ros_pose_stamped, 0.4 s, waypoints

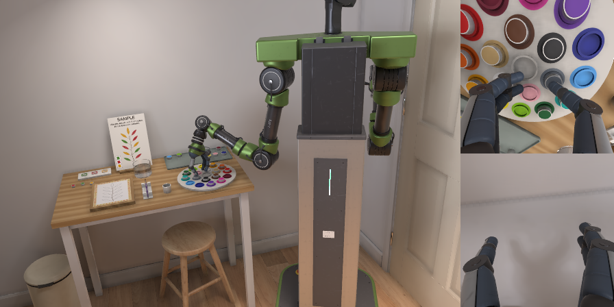R 618 -225 1155, 99 0 -13, 13 0 99, 126, tips 0 -75 146, 12 74 147, -12 74 147. L 145 620 846, 5 -3 -100, -86 50 -6, 39, tips 0 27 145, 12 -29 146, -12 -30 147. Base. Camera -1658 29 1746, 89 21 -40, 20 -98 -7
right_pose: {position: {x: 0.6179, y: -0.2247, z: 1.1545}, orientation: {x: 0.532, y: 0.528, z: 0.468, w: 0.467}}
right_gripper: {position: 0.1261}
right_thumb: {thumb_x: 0.0000, thumb_y: -0.0750, thumb_z: 0.1455}
right_index: {index_x: 0.0115, index_y: 0.0737, index_z: 0.1467}
right_middle: {middle_x: -0.0115, middle_y: 0.0737, middle_z: 0.1467}
left_pose: {position: {x: 0.1450, y: 0.6202, z: 0.8456}, orientation: {x: -0.499, y: 0.866, z: -0.024, w: 0.016}}
left_gripper: {position: 0.0389}
left_thumb: {thumb_x: 0.0000, thumb_y: 0.0265, thumb_z: 0.1447}
left_index: {index_x: 0.0115, index_y: -0.0294, index_z: 0.1463}
left_middle: {middle_x: -0.0115, middle_y: -0.0295, middle_z: 0.1468}
base: {forward: 0.0000, left: 0.0000, turn_left: 0.000}

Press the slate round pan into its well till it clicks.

right_pose: {position: {x: 0.6180, y: -0.2206, z: 1.1561}, orientation: {x: 0.532, y: 0.529, z: 0.468, w: 0.468}}
right_thumb: {thumb_x: 0.0000, thumb_y: -0.0748, thumb_z: 0.1456}
right_index: {index_x: 0.0115, index_y: 0.0736, index_z: 0.1468}
right_middle: {middle_x: -0.0115, middle_y: 0.0736, middle_z: 0.1468}
left_pose: {position: {x: 0.1884, y: 0.6351, z: 0.8618}, orientation: {x: -0.446, y: 0.894, z: -0.034, w: 0.016}}
left_gripper: {position: 0.0549}
left_thumb: {thumb_x: 0.0000, thumb_y: 0.0374, thumb_z: 0.1467}
left_index: {index_x: 0.0115, index_y: -0.0321, index_z: 0.1462}
left_middle: {middle_x: -0.0115, middle_y: -0.0322, middle_z: 0.1467}
base: {forward: 0.0001, left: 0.0002, turn_left: 0.001}
